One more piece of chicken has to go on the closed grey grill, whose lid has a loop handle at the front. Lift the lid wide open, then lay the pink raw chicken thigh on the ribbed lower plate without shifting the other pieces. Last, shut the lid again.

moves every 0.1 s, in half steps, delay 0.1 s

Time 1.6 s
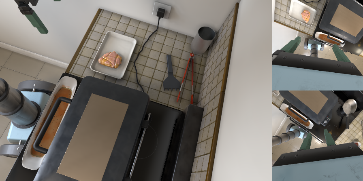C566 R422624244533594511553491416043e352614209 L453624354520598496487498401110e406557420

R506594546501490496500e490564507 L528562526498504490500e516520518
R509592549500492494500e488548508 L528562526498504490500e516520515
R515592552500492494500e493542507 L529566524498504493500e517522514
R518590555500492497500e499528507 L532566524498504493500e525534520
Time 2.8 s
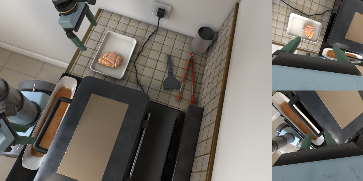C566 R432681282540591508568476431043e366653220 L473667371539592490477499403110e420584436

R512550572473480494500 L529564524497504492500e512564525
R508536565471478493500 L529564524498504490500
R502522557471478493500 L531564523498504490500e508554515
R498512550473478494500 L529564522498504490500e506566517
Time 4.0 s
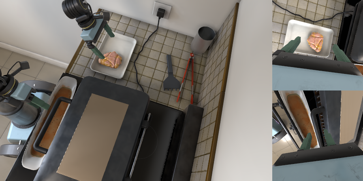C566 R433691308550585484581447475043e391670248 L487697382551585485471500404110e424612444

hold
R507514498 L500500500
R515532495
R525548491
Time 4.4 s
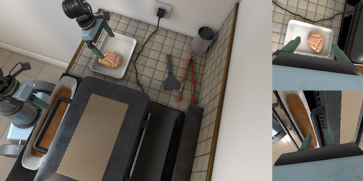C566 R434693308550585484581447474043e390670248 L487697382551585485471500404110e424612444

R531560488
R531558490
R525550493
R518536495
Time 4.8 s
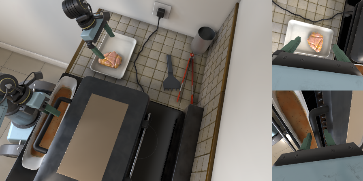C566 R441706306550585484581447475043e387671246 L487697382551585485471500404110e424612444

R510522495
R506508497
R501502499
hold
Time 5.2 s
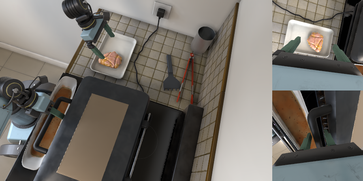C566 R443710305550585484581447475043e386672245 L487697382551585485471500404110e424612444

hold
R500498500500500500460
R500498500500500500460
R500498500500500500460
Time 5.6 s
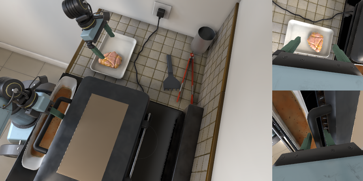C566 R443710305550585484581447475034e386672245 L487697382551585485471500404110e424612444

hold
hold
hold
hold
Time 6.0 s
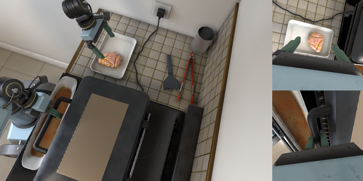C566 R443710305551585484581447475019e386672245 L487697382551585485471500404110e424612444

hold
R499494501
R499488501
R499478501
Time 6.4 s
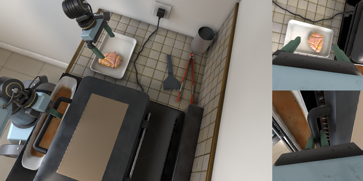C566 R443709305550585484581447475019e386672245 L487697382551585485471500404110e424612444

R500470500
R500466500
R500468500
R500474500
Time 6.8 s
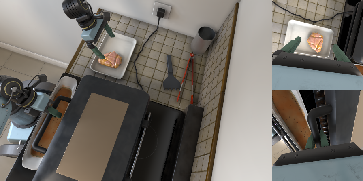C566 R443707305550585484581448475019e387671245 L487697382551585485471500404110e424612444

R497468500
hold
hold
hold
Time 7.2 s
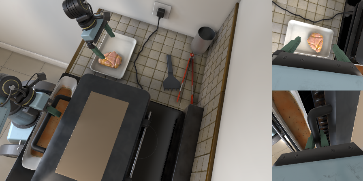C566 R443704305550585484581448475019e387671245 L487697382551585485471500404110e424612444

R497484500
R497482500
hold
hold
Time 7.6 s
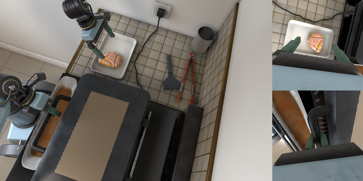C566 R443704305550585484581448475019e388671245 L487697382551585485471500404110e424612444

hold
R499484501
R499482501
hold
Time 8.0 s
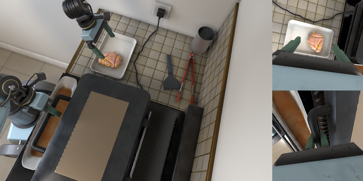C566 R443704305550585484581448475019e388671245 L487697382551585485471500404110e424612444

hold
hold
hold
hold
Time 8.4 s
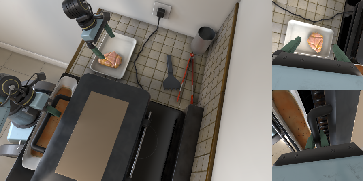C566 R443704305550585484581448475019e388670245 L487697382551585485471500404110e424612444

hold
hold
hold
R497482503500500497500
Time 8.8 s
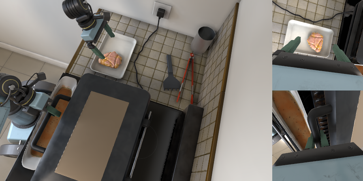C566 R443704305550585484582448475019e388670245 L487697382551585485471500404110e424612444

R496480502
R496480502
hold
hold
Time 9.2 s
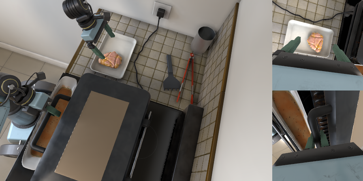C566 R443703305550585484581448475019e388670245 L487697382551585485471500404110e424612444

hold
R499474501498500496500
R499462501
R499458501498500493500
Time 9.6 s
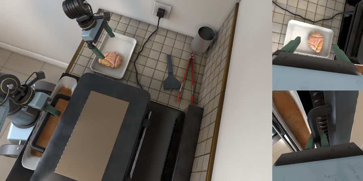C566 R443701305551585484581447475019e388670245 L487697382551585485471500404110e424612444

R499460501
R499466501
R499474501
R497482500498500496500
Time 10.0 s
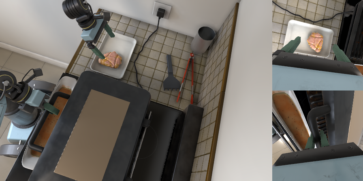C566 R443696305552584484580445475019e390669246 L487697382551585485471500404110e424612444

hold
R496486502
hold
hold
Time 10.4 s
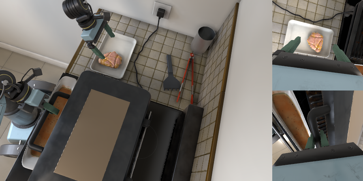C566 R443696305553583484580445476019e390669246 L487697382551585485471500404110e424612444

hold
R496484502
hold
hold
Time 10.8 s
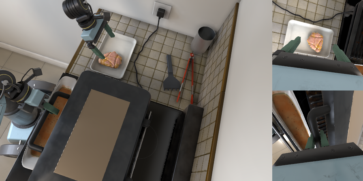C566 R443696305553583484580445476019e390669246 L487697382551585485471500404110e424612444

hold
R496484502
hold
hold
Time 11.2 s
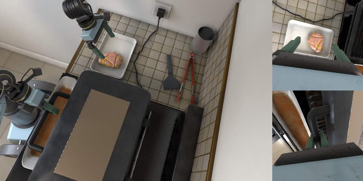C566 R443695305553583484580445476019e390669246 L487697382551585485471500404110e424612444

hold
R496484502
hold
R496484502
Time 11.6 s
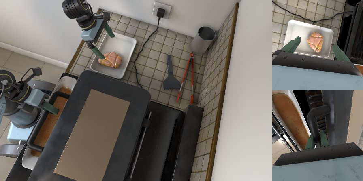C566 R443695305553583484580445476019e390669246 L487697382551585485471500404110e424612444

hold
hold
hold
hold
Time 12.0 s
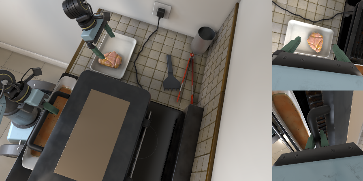C566 R443695305553583484580445476019e390669246 L487697382551585485471500404110e424612444

R496482502
hold
R494484503
hold
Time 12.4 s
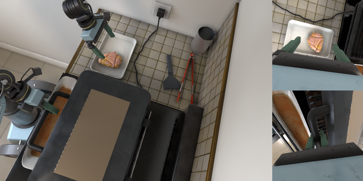C566 R443695305553583484580445476019e391669246 L487697382551585485471500404110e424612444

hold
R497472503498500496500
R499460501498500493500
R499454501498500493500
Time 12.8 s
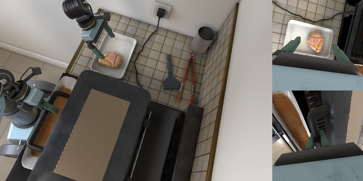C566 R443693305554583483579443476019e391668246 L487697382551585485471500404110e424612444

R500456500498500493500e514486499
R499464501e513488498
R499474501e508492500
R496480502e506496500
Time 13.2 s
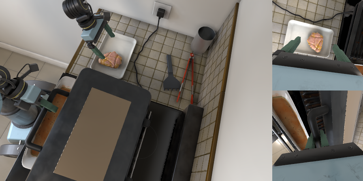C566 R444688305556581483577441476019e393666246 L487697382551585485471500404110e424612444

Re504500501
hold
hold
R496484502
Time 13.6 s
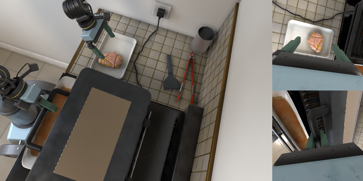C566 R444687305556581483577441476019e393667246 L487697382551585485471500404110e424612444

hold
hold
R496482502
hold
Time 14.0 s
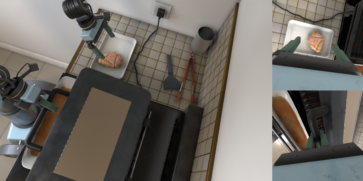C566 R444687305556581483577441476019e393666246 L487697382551585485471500404110e424612444

hold
R496484502
hold
hold
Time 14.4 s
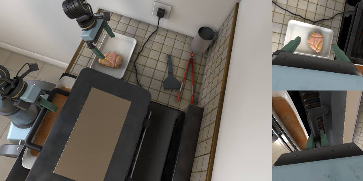C566 R444687305556581483577441476019e393666246 L487697382551585485471500404110e424612444

hold
R496482502
hold
hold
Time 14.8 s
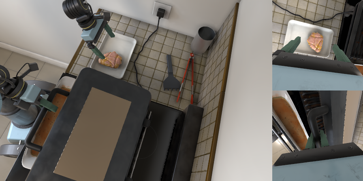C566 R444687305556581483577441476019e394666246 L487697382551585485471500404110e424612444

hold
hold
R496482502
hold
